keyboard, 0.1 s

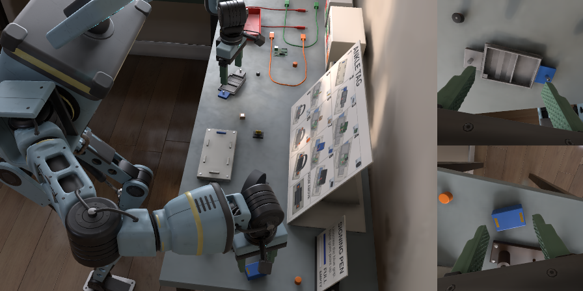R 79 998 551, 0 100 0, -95 0 -30, 58. L 35 1000 1208, 1 100 0, -46 0 -89, 87. Base. Camera 1054, 0 74 67, 100 0 0

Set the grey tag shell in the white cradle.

L> d1 f7 s1
